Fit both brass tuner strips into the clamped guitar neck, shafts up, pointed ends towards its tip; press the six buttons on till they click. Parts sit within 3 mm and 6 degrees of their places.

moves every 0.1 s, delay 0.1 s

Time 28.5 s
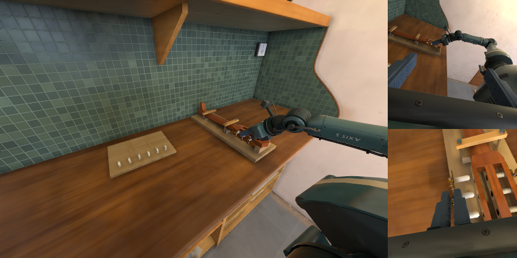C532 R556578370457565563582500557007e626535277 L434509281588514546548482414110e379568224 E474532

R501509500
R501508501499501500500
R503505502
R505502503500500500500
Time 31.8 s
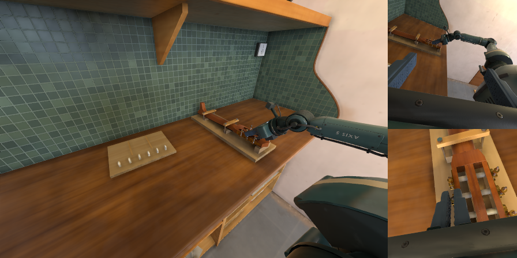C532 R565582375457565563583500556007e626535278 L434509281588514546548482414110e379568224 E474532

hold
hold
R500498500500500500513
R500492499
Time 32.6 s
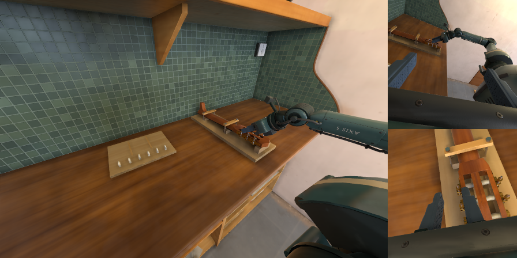C532 R558573375457565563583500556030e625536280 L434509281588514546548482414110e379568224 E474532

R451493497
R447501496499501499500
R448507496
R448511496499501500500
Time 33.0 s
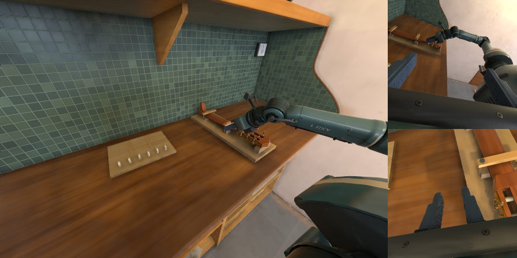C532 R536573373458566562583500556030e619539295 L434509281588514546548482414110e379568224 E474532

R449512496499501500500
R449513496499501499500e470509539
R449514496499501499500
R450514497499501499500
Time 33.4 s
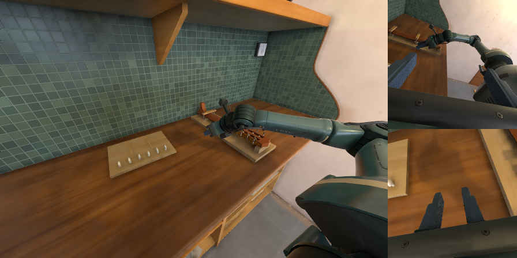C532 R513579372460568562584500555030e605544312 L434509281588514546548482414110e379568223 E474532

R449515496498501499500
R449514495
R449513495499501500500
R449512495499501499500
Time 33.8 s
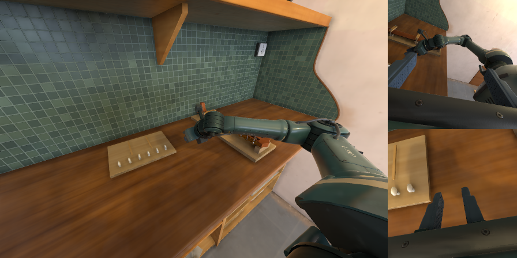C532 R491585370462570561585500553030e586550325 L434509281588514546548482414110e379568224 E474532

R451511496e453507518
R455510496e457505513
R464506497
R475504498
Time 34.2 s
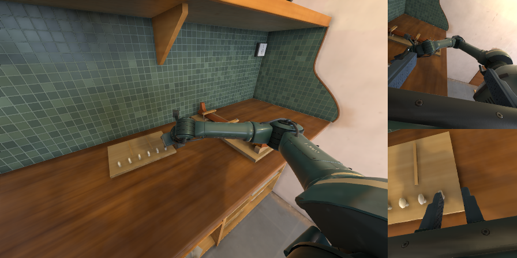C532 R472589368463570560585499553030e567553331 L434509281588514546548482414110e379568223 E474532

R486502499
R495501499
hold
hold
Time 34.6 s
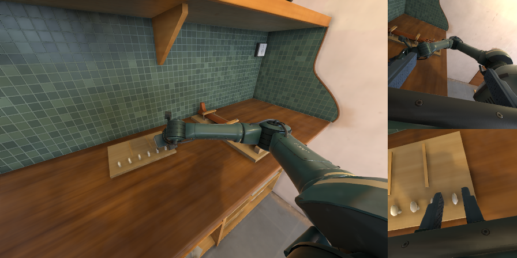C532 R468590368463570560585500553030e563554332 L434509281588514546548482414110e379568223 E474532

hold
R500503501
R499507502
R498512503
R498515504
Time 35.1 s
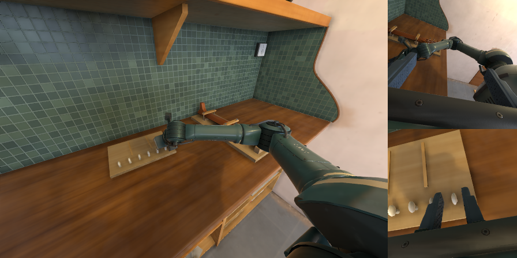C532 R468593369462570560585500553030e563555331 L434509281588514546548482414110e379568223 E474532

R499513503
R499509502
R500505501500501500500
hold
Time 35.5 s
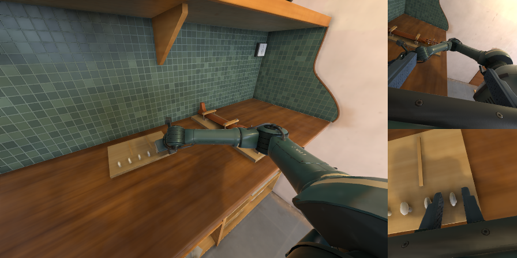C532 R468597370463570560585500553030e562557331 L434509281588514546548482414110e379568223 E474532

hold
R500499500500500500470
hold
hold
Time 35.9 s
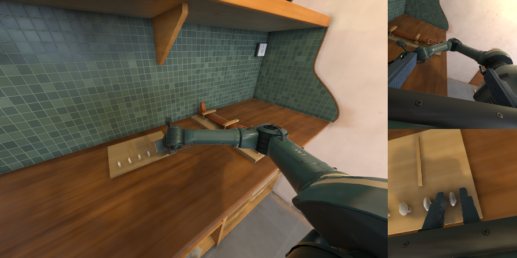C532 R468597370463570561585500552015e562557331 L434509281588514546548482414110e379568223 E474532

hold
hold
hold
R500499500
R501494500
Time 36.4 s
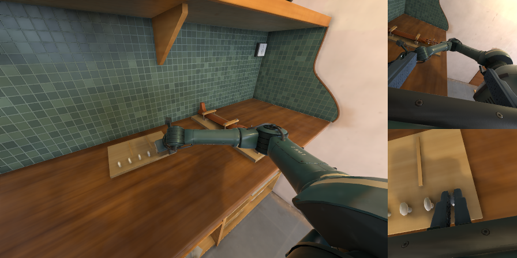C532 R468597370463570561585500552008e562557331 L434509281588514546548482414110e379568223 E474532

R504488501
R519485504
R535485507
R546485508e544486491
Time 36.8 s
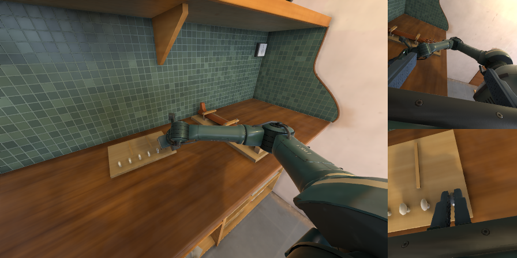C532 R476591371463570561585500552008e570554330 L434509281588514546548482414110e379568223 E474532

R551485509e547485487
R552486510500499500500e548487482
R552487510e547487478
R553487510499499500500
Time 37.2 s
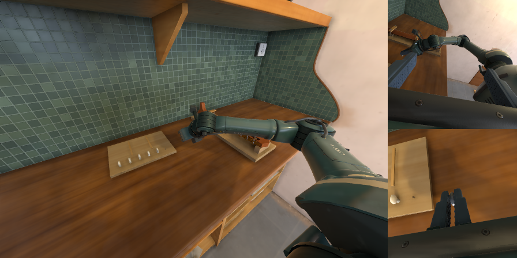C532 R498585375462570561585500553008e591548323 L434509281588514546548482414110e379568223 E474532

R553487510499499500500
R552487510
R553487510500499500500
R553487509
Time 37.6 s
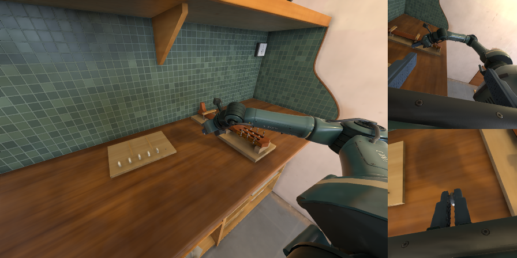C532 R521579379461570560584500555008e607543310 L434509281588514546548482414110e379568223 E474532

R553487510500499500500
R552488510499499500500
R553490510499499500500
R553491509500499500500
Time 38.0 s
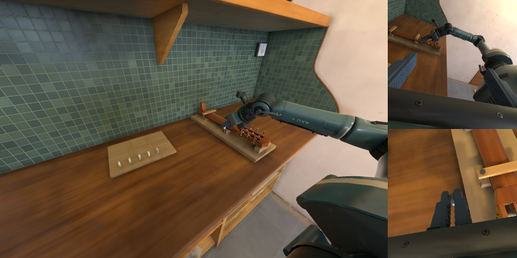C532 R544573384460570559583501556008e617540298 L434509281588514546548482414110e379568223 E474532

R553493509500499500500
R550496509
R544499509
R533501506
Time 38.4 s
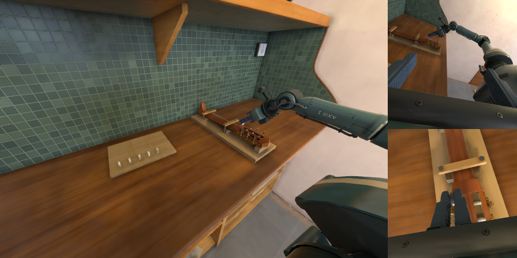C532 R565571388459570558583501556008e622538289 L434509281588514546548482414110e379568223 E474532

R520502503
R509502502
R502501501
hold
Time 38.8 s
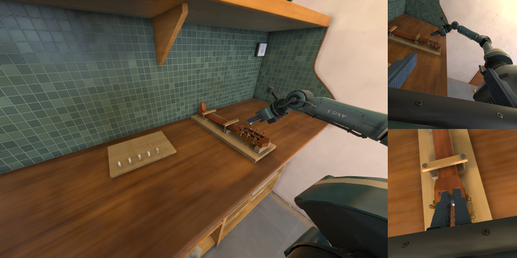C532 R571572389459570559583501556008e622537288 L434509281588514546548482414110e379568223 E474532

hold
R504501504
R509502509
R511503511
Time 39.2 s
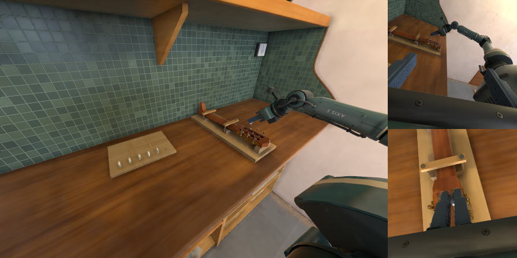C532 R573572391459570559583501556008e622538289 L434509281588514546548482414110e379568224 E474532

R510504510500500499500
R506505506
R502506502
R500507500501500500500
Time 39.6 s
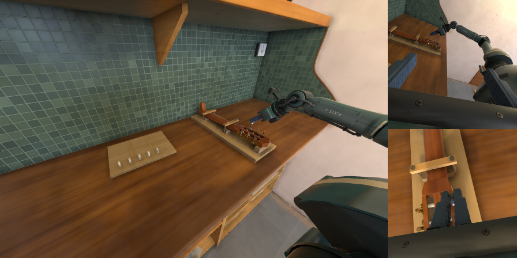C532 R575574393460571558583500556008e621538291 L434509281588514546548482414110e379568223 E474532

R500508499
R500509500
R500509500
hold
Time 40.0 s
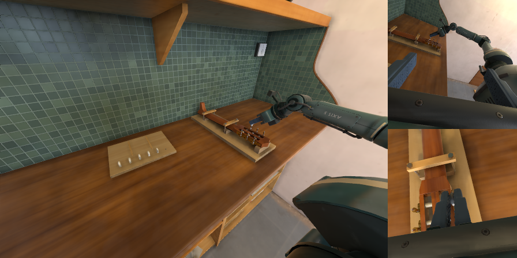C532 R576576394460569560583499556008e621538290 L434509281588514546548482414110e379568224 E474532

R499509499
hold
hold
R499503499
R499498499
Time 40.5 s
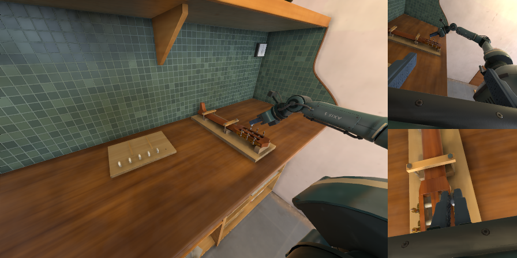C532 R576576394460569560583499556008e622538290 L434509281588514546548482414110e379568224 E474532

hold
R500498500
R500500499
R500503499
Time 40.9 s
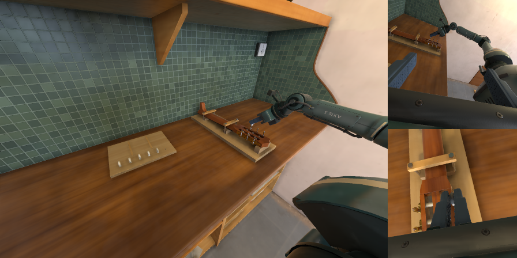C532 R576576393460570559583500556008e621538290 L434509281588514546548482414110e379568224 E474532

R501506500
R501508500
R500509500
hold
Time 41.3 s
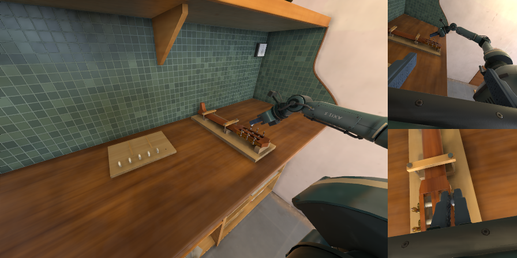C532 R576576394460569561583499556008e622538290 L434509281588514546548482414110e379568224 E474532

hold
R499503499
R499499499
R499498501
R499498502
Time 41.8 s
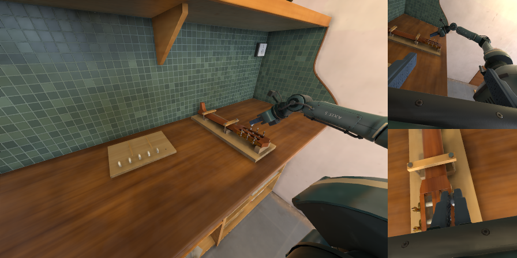C532 R576576393460570559583500556008e621538290 L434509281588514546548482414110e379568223 E474532

R499500502
R499503501
R500506500
R500508499
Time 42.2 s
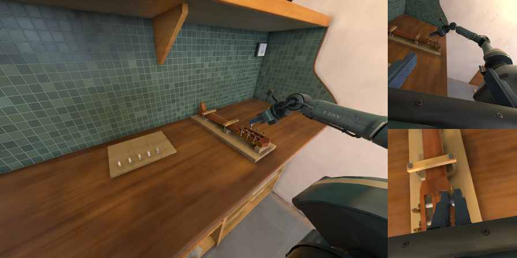C532 R575576394460570559583500556008e621538290 L434509281588514546548482414110e379568224 E474532

R500509499
hold
hold
R500503499
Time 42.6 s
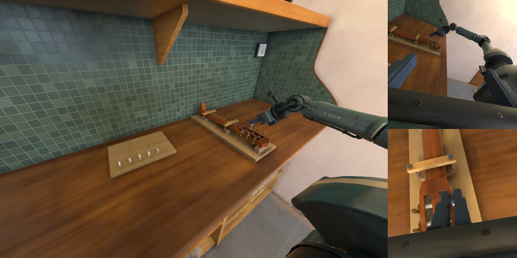C532 R576576394460569561583499556008e622538290 L434509281588514546548482414110e379568224 E474532

R500498499
R501498500
R501498500
R501501500
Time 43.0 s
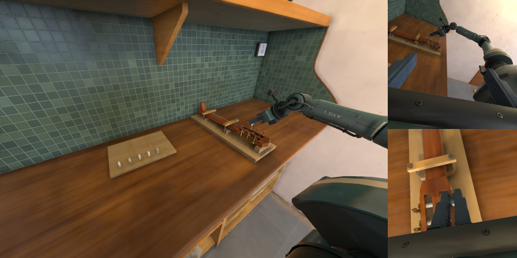C532 R576576394460570559583500556008e621538290 L434509281588514546548482414110e379568223 E474532

R501503500
R500506500
R500508500
hold
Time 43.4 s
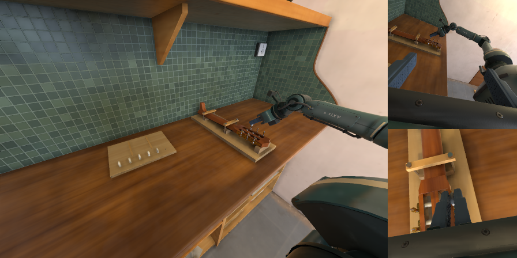C532 R576577394460570559583500556008e621538290 L434509281588514546548482414110e379568224 E474532

R500502500
hold
hold
R499506500
R498510501
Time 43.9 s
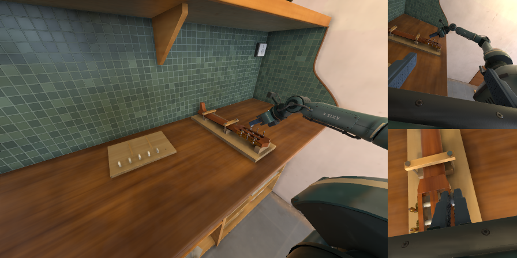C532 R576578394460570559583500556008e621538290 L434509281588514546548482414110e379568224 E474532

R498514501
R497518502
R497518502
R497517502497499499500
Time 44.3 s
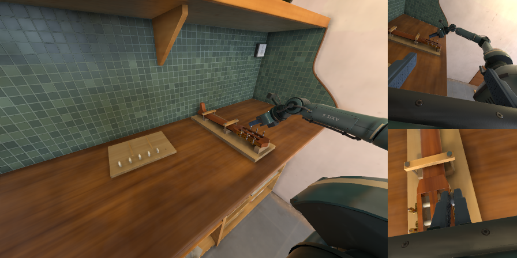C531 R576578395460568561583499556008e621538291 L434509281588514546548482414110e379569224 E474532

R498512501
R499506500
R499501499
R499497499
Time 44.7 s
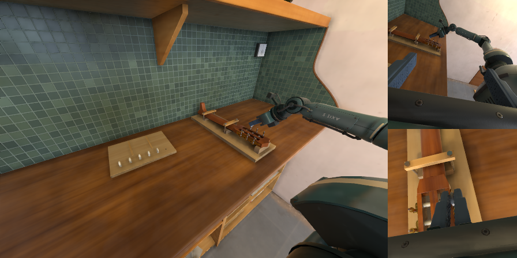C532 R576578394460570559583500556008e621538290 L434509281588514546548482414110e379568224 E474532

R499496499
hold
hold
hold
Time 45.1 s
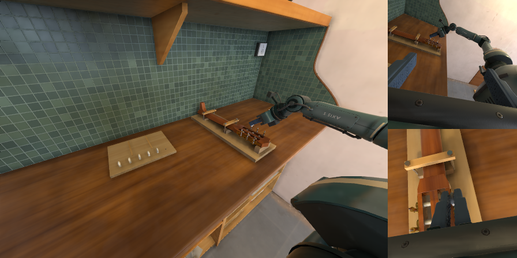C532 R576578393460570559583500556008e621538290 L434509281588514546548481414110e378568223 E474532

R499498499500500500510
R499498499500500500509
R500498499
hold
R501498500499500500513
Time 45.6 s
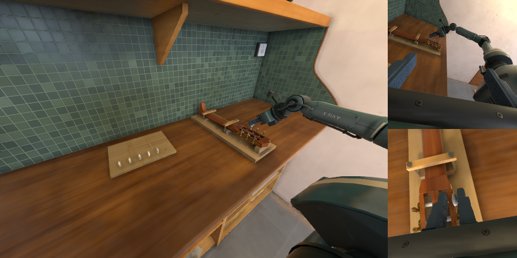C532 R576577393460570559583500556017e621538290 L434509281588514546548482414110e379568224 E474532

R500491500
R495484499
R487478497
R475480493
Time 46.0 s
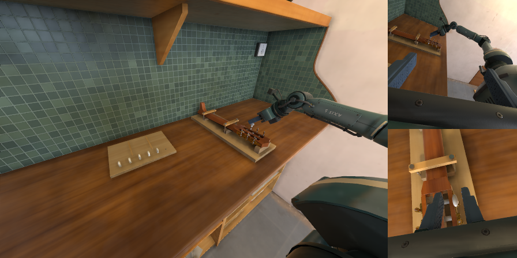C532 R574572393460570559583500556030e621538291 L434509281588514546548482414110e379568223 E474532

R461489490
R451499488
R449505487
R449509487501501501500
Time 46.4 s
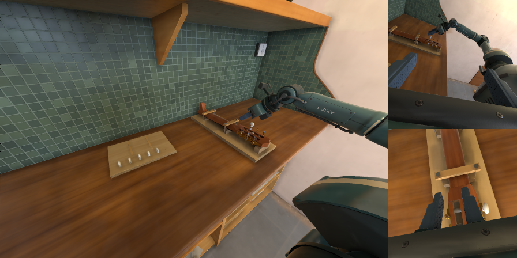C532 R557568388460571558582500557030e619539295 L434509281588514546548482414110e379568224 E474532

R449510487
R449511486500501500500
R449512487
R449512487
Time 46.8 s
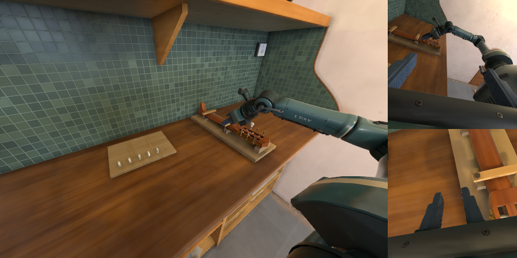C532 R535573382461570559583500555030e612543304 L434509281588514546548482414110e379568223 E474532

R450512487e475509527
R450512487500501500500e473508527
R449511487
R449511486
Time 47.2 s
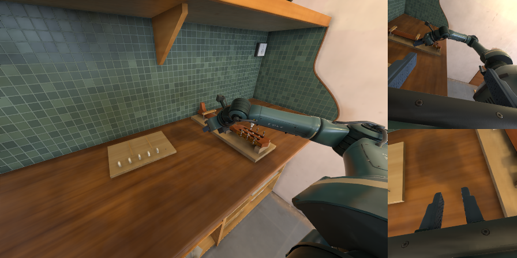C532 R513578377461570560584500555030e600547316 L434509281588514546548482414110e379568224 E474532

R449512486500501501500
R450512486
R450512487
R450512486
